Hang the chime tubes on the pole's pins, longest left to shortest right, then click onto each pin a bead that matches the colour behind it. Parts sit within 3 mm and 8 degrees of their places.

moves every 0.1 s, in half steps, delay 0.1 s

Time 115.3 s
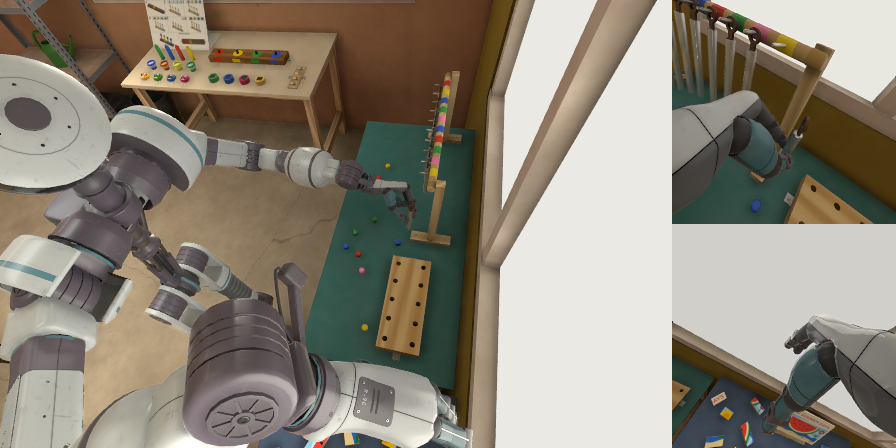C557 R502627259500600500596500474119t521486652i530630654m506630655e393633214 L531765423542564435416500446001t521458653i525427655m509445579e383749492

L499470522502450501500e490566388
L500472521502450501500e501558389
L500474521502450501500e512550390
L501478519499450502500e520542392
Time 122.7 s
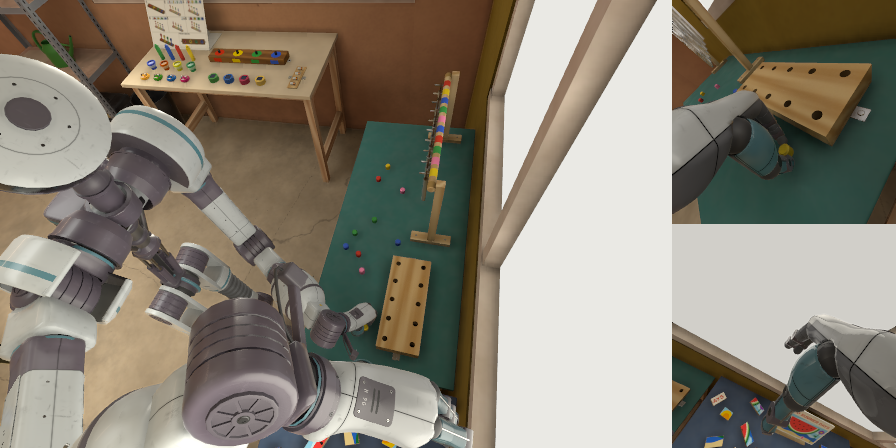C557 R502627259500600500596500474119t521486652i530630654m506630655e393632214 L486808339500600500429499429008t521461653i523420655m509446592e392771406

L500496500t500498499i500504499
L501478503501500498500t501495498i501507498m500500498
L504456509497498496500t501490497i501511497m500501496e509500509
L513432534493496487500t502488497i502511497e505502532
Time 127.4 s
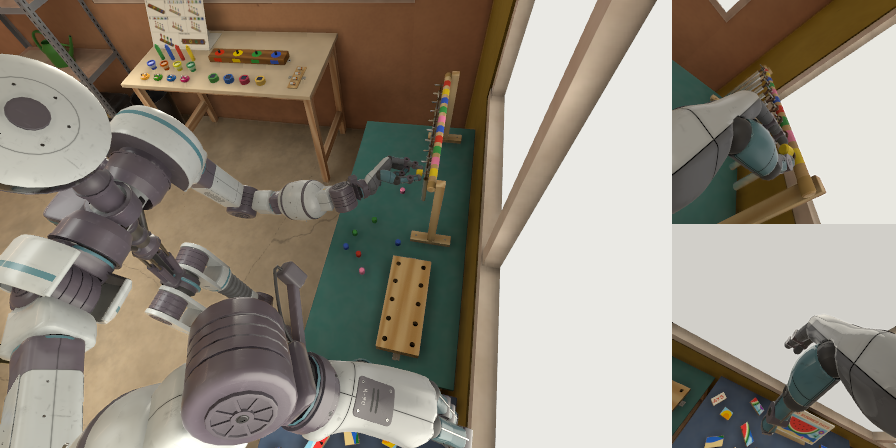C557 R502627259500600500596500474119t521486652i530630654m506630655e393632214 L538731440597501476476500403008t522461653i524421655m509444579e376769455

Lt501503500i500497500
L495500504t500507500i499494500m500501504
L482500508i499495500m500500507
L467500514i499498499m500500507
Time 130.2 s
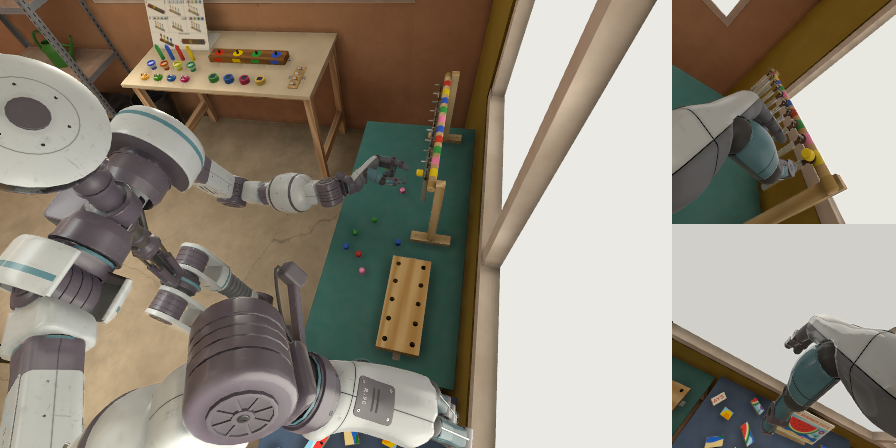C557 R502627259500600500596500474119t521486652i530630654m506630655e393632214 L525737442595515474473502404020t522470654i523414655m509445593e365765467

L450560404519506553500e525502491
L449566406519506553500e530508478
L447570410521506554500e535514465
L448568412519506553500e541516454
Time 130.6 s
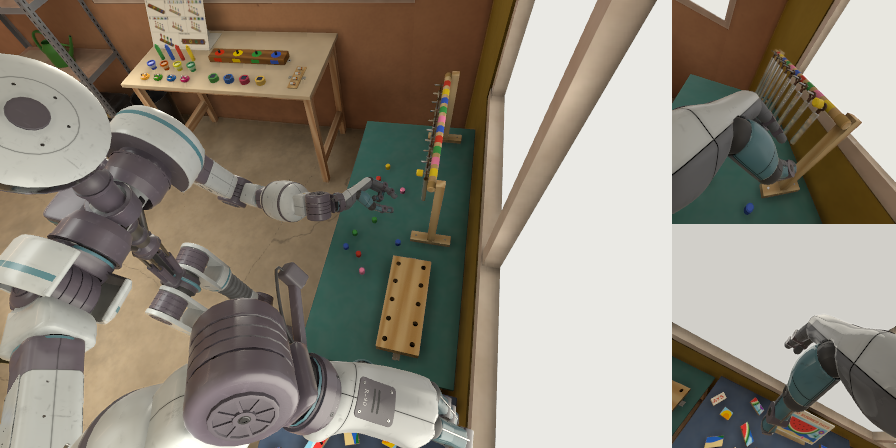C557 R502627258500600500596500474119t521486652i530630654m506630655e393633214 L514751423583550475470503405020t522470653i523414655m509445593e368766465

L447574414518506555500e541518445
L448576415518506555500e542518436
L449578418521506554500e543516430
L450582420521506554500e541514429
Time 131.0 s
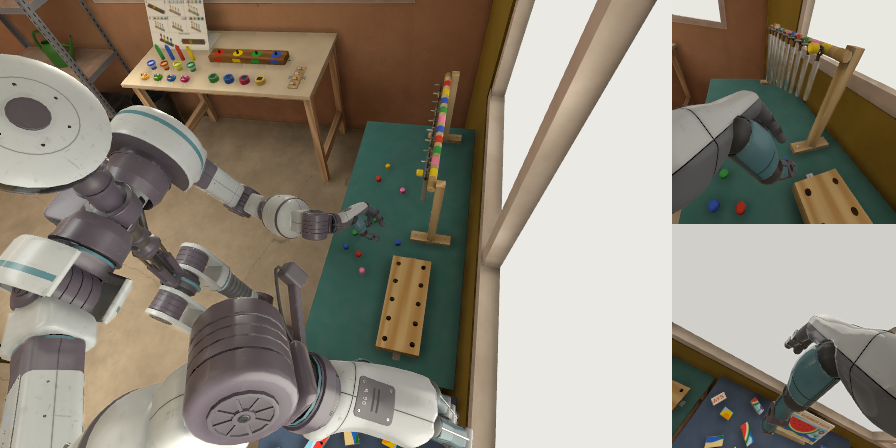C557 R502627259500600500596500474119t521486652i530630654m506630655e393632214 L502766407559579481465503406020t522470654i523414655m509445593e375769455

L453592431520506556500e531514421
L460598444519506553500e522512421
L467602464516504550500e519508440
L476598485515504544500
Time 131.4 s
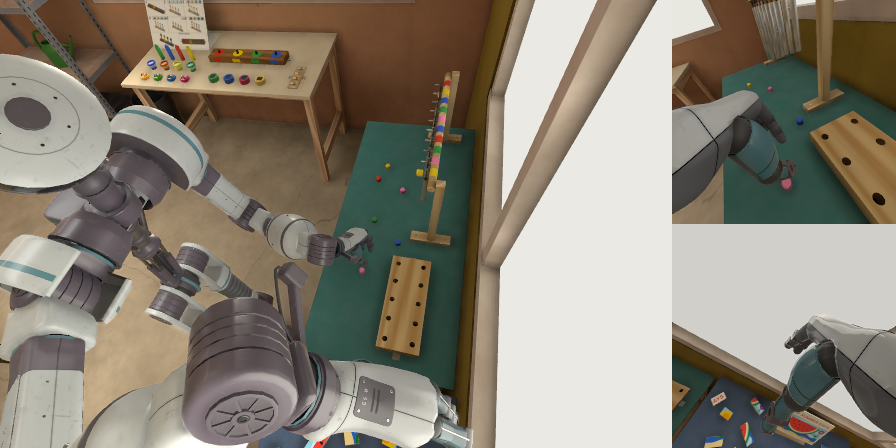C557 R502627259500600500596500474119t521486652i530630654m506630655e393632214 L492785393526596491460502408020t522470654i523414655m509445593e381772440

L487576500511504534500
L493552505508502523500
L495526504
L499508502
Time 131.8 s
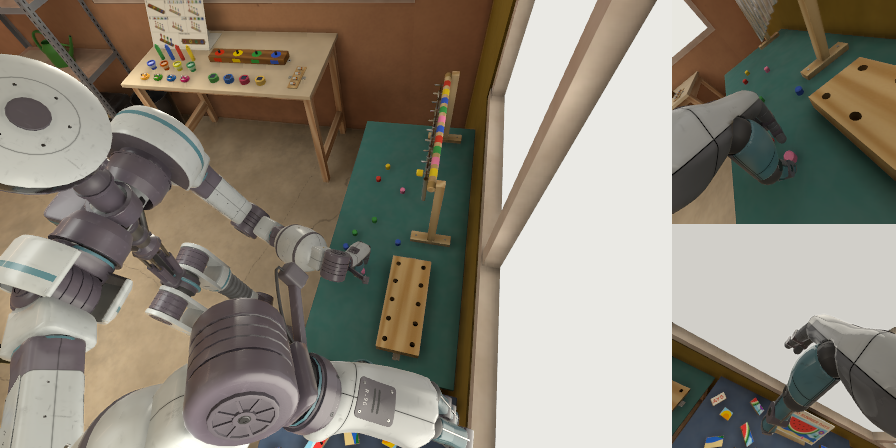C557 R502627259500600500596500474119t521486652i530630654m506630655e393632214 L487802392501600500458500409020t522470654i523414655m509445593e384772435

hold
hold
hold
hold
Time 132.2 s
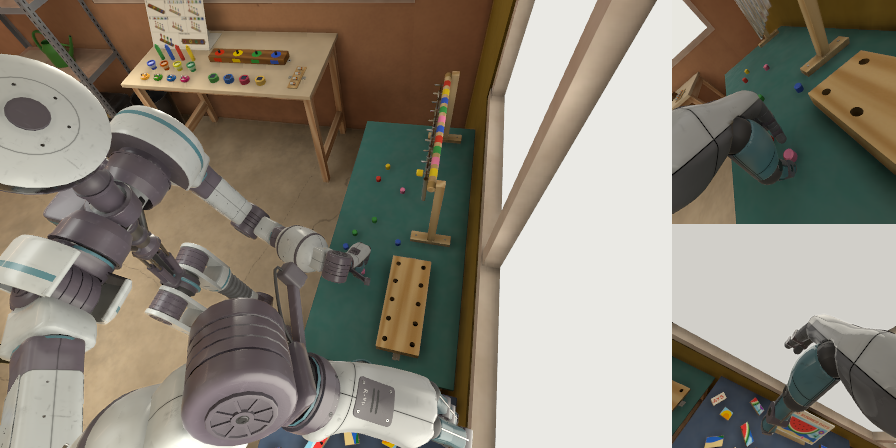C557 R502627259500600500596500474119t521486652i530630654m506630655e393632214 L487803392500600500458500409020t522470654i523414655m509445593e384772434

L499510502t500497500i500501500
L496520503t500494500i500505500
L496526503
L497524501t499495500i500505500
Lt500495500i501505500
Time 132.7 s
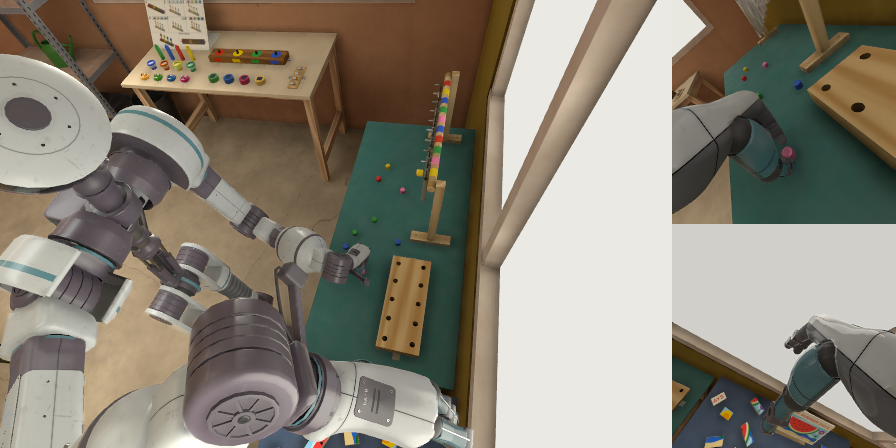C557 R502627259500600500596500474119t521486652i530630654m506630655e393633214 L486806393500600500458500409014t522466654i523418655m509445593e383773435

Lt500495500i501505500
L500500500t500495500i501505500
Lt500498499i500501499
Lt500495498i500505498m500500498
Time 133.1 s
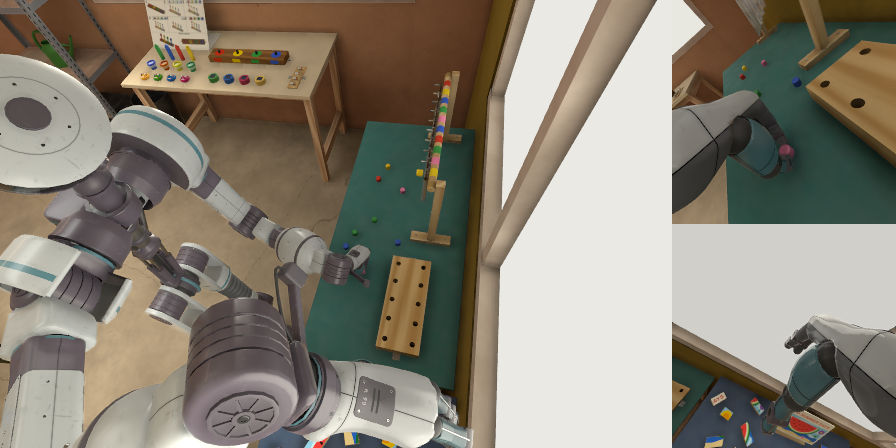C557 R502627259500600500596500474119t521486652i530630654m506630655e393632214 L486808393500600500458500409007t521461654i524422655m509445593e382773434

L500498500t501491497i501509497m500501496
L502480501t501490497i501510497e507498508
L503458504497500496500m500500496e508498514
L511430522493498483500m500500496e499496527
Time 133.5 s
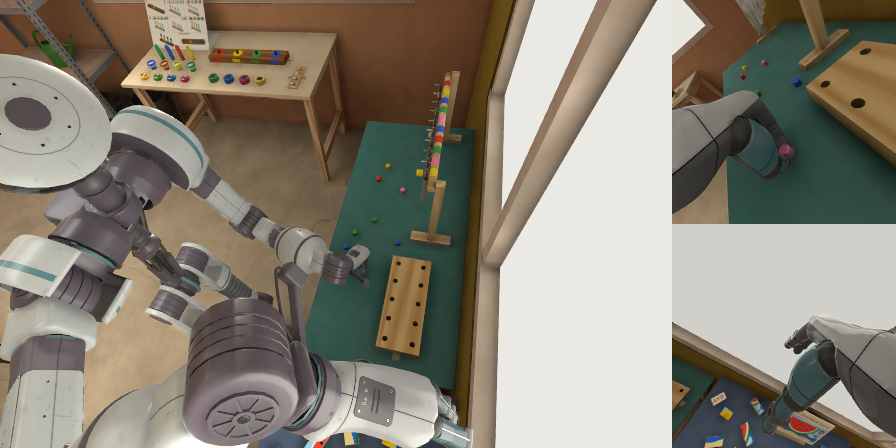C557 R502627259500600500596500474119t521486652i530630654m506630655e393633214 L486807393500600500458500409005t521460653i524423654m509446590e383773435

L519416540488498471500m500500496e482496542
L534406564486496458500m500500496e469492561
L541410579483496452500e461490572
L545412588480496448500m500500496e453488577
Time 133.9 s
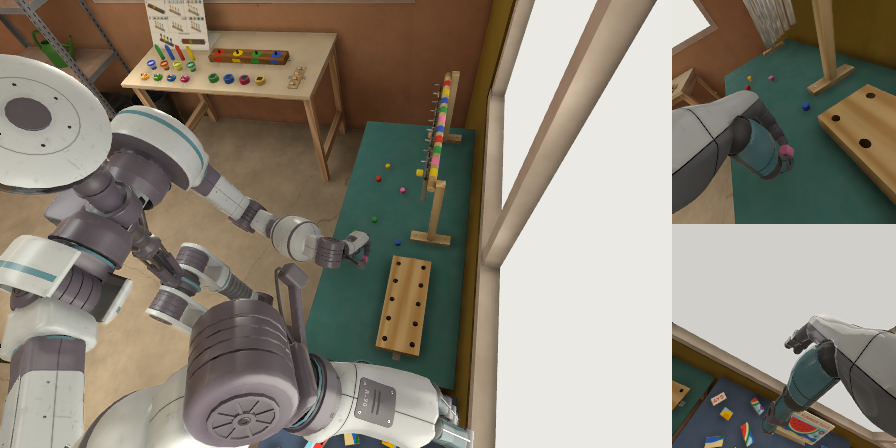C557 R502627258500600500596500474119t521486652i530630654m506630655e393632214 L491791399518598494460501409005t521460653i524423654m509446585e380772443

L546414587479496446500e448486574
L550412584480494444500m500500497e449482568
L548412583480494444500m500499498e452480563
L547414585480494444500e454482555
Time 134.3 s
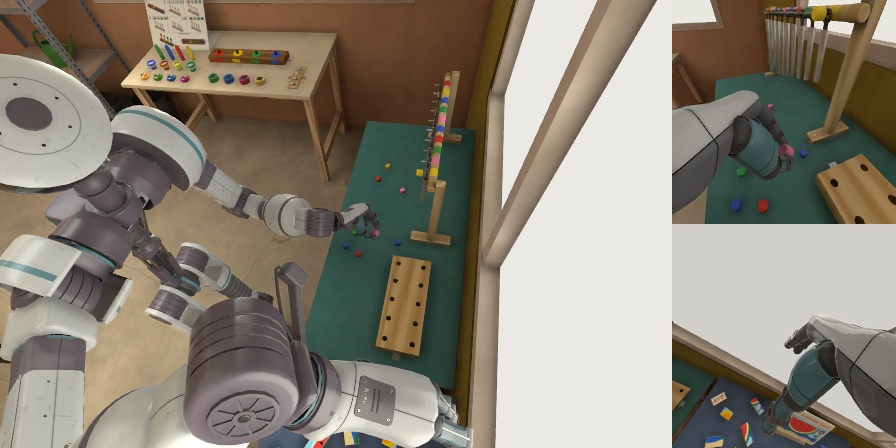C557 R502627259500600500596500474119t521486652i530630654m506630655e393632214 L501772416552584482463503407005t521460653i524423654m509446581e371769457

L547416585480494444500e456484544
L553418583480494444500e462488532
L557418583480494444500e473492517
L561426585480494444500e484500500
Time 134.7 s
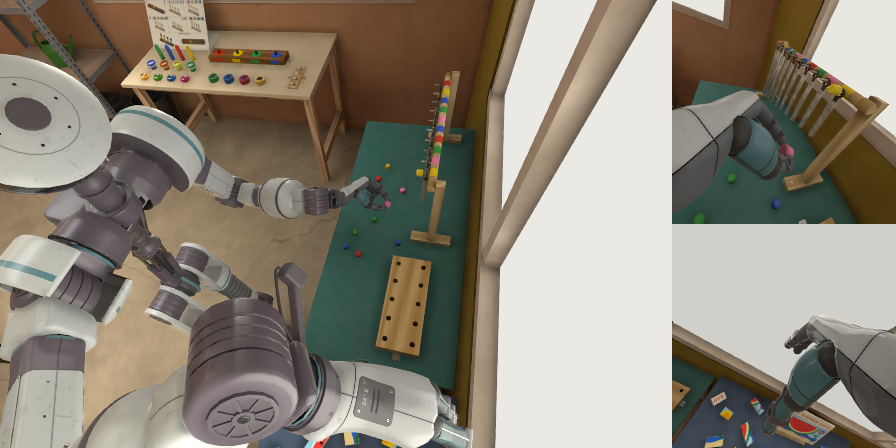C557 R502627259501600500596499474119t521486652i530630654m506630655e393632214 L512754432579556475468503405006t521460653i524423654m509445579e363765467

L567432582480494444500e497508480
L574440570481494447500e518518455
L574450556483494452500
L562466536488496464500
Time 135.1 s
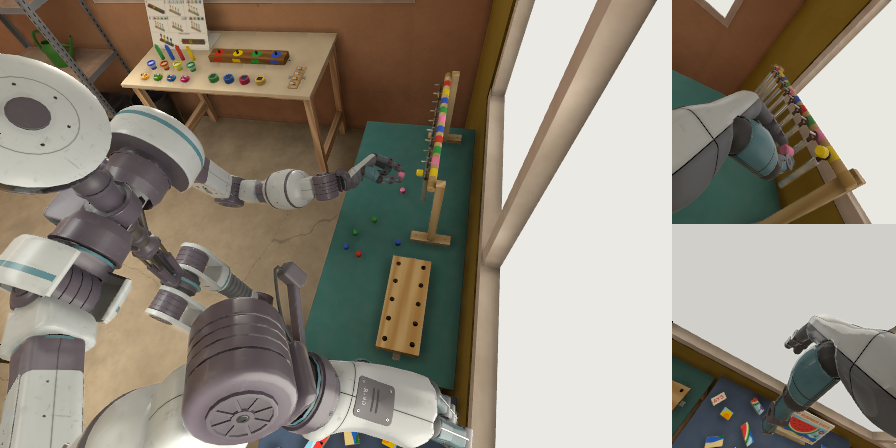C557 R502627259501600500596499474119t521486652i530630654m506630655e393632214 L526737448594520473472501404006t521460653i524423654m509445579e363766465

L547480519491496475500
L526490507
L510496503
hold
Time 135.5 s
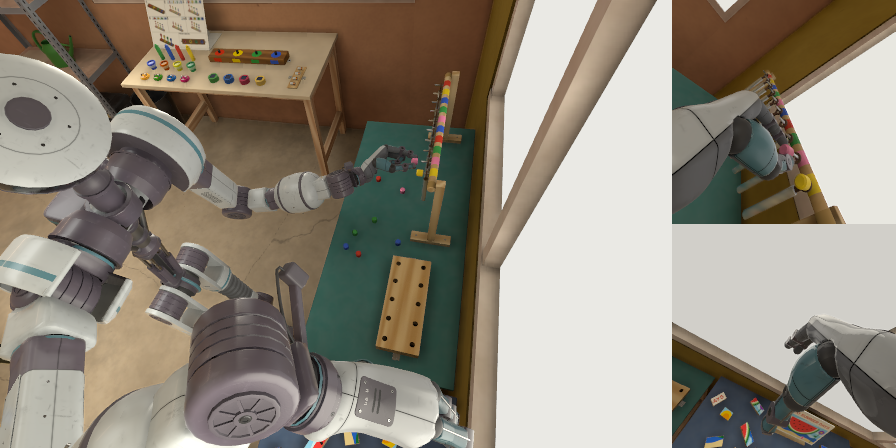C557 R502627258500600500596500474119t521486652i530630654m506630655e393632214 L536731453597501474474500403006t521460653i524423654m509445579e370770454

hold
hold
L508500498
L516500495500498500500
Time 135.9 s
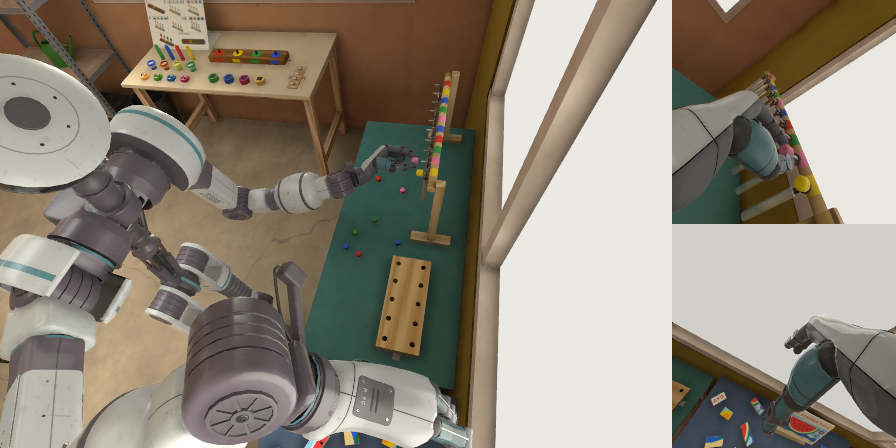C557 R502627259500600500596500474119t521486652i530630654m506630655e393632214 L536731453597500474474500403006t521460653i524423654m509445579e370770454

L521500495e523502492
L519500494e521500495
L516500495e517500498
L515498497e516500495
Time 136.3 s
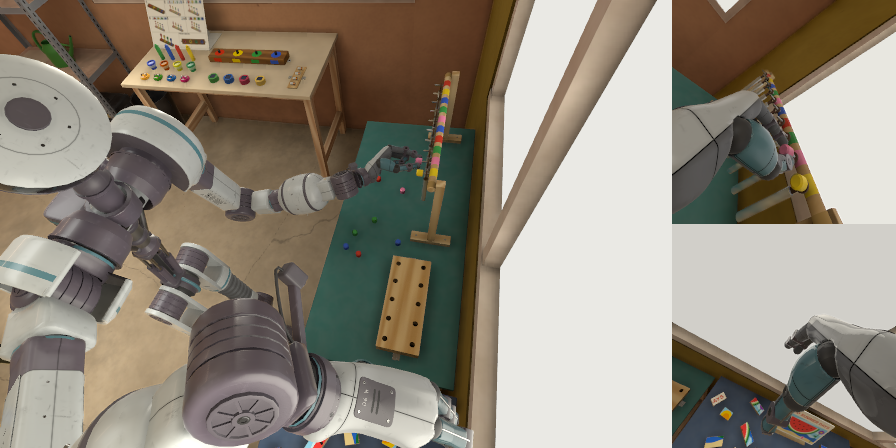C557 R502627258500600500596500474119t521486652i530630654m506630655e393633214 L539731452597501475475500403006t522460653i524423654m509445579e374770452

L510502499e510500499
hold
hold
hold
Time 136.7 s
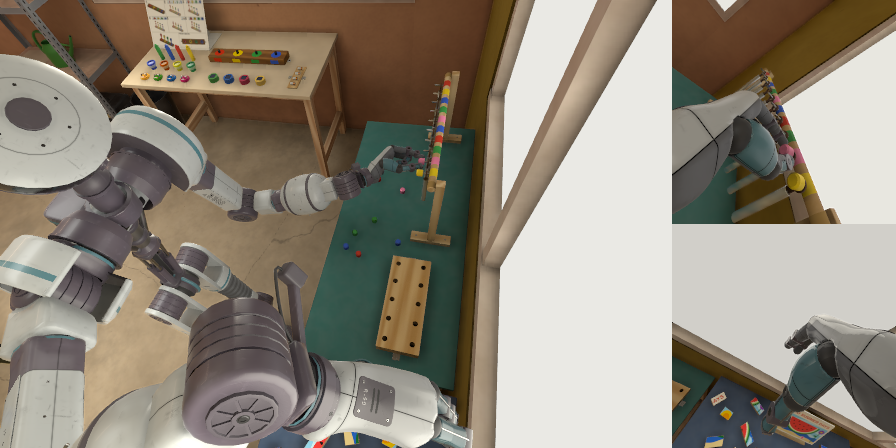C557 R502627259500600500596500474119t521486652i530630654m506630655e393633214 L541731452597500475475500403006t521460653i524423654m509445579e376770452

hold
L503500499t501495499i501505499
Lt499500500i500501500
Lt500501500i500499500
hold
Lt500501500i500499500
Lt500501500i500499500
L499500502t500504500i499496500
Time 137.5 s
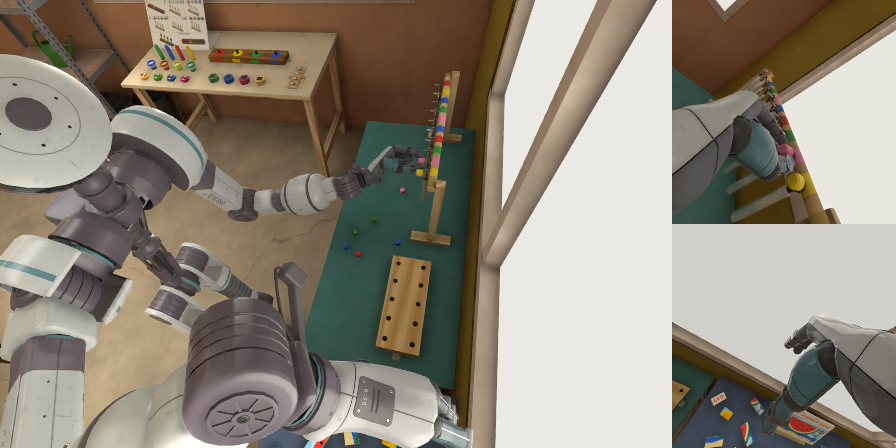C557 R502627259500600500596500474119t521486652i530630654m506630655e393633214 L541731452597500475475500403009t521462653i523421654m509445579e376770452

L495500504
L482500508t500504500m500501505
L468500512t501503500m500500507
L471500525i500499500m500500507e469494524
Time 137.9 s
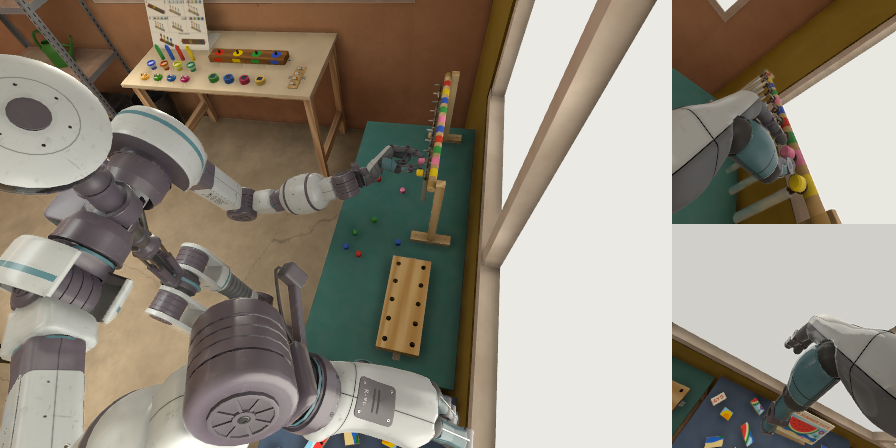C557 R502627259500600500596500474119t521486652i530630654m506630655e393633214 L538731453597501475475500403015t521467653i523417654m509445584e373770453

L485498535t500502500i500499500m500500503e481490535
L505500537500502500500m500500503
L516506529500504500500m500500503
L522502514
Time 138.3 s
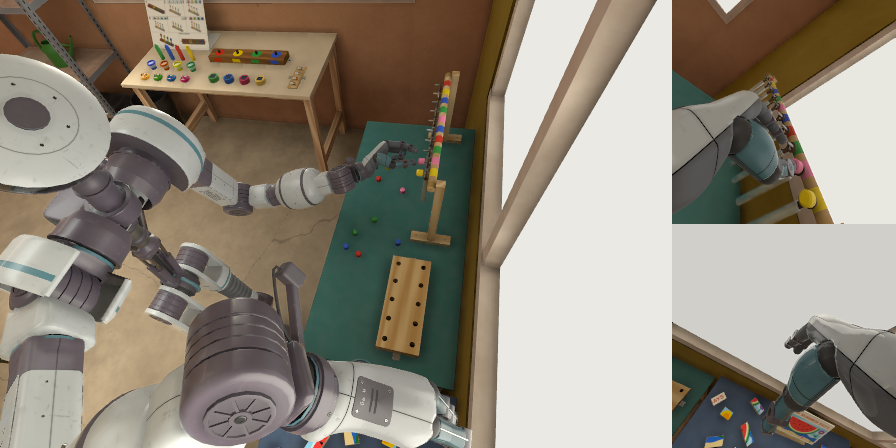C557 R502627259500600500596500474119t521486652i530630654m506630655e393632214 L537731459597500474474500403017t521468653i523416654m509445588e371769458

L522500501m500500503
L523500492m500500503
L530500491500498500500
Lm500500502
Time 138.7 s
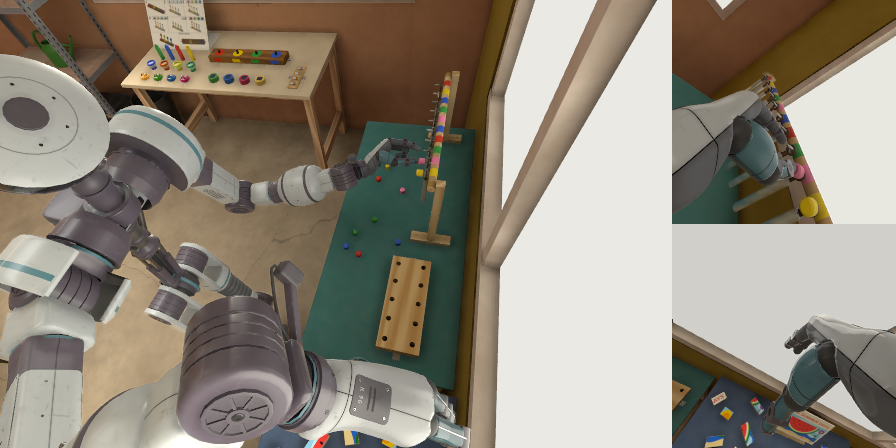C557 R501626259501600500597499474119t521486652i530630654m506630655e393632214 L539731461596500473473500404017t520468652i523416654m509445592e373768460

L524504493t502500501
L509504496e505502491
L496504500e492504493
L495502502t502501501
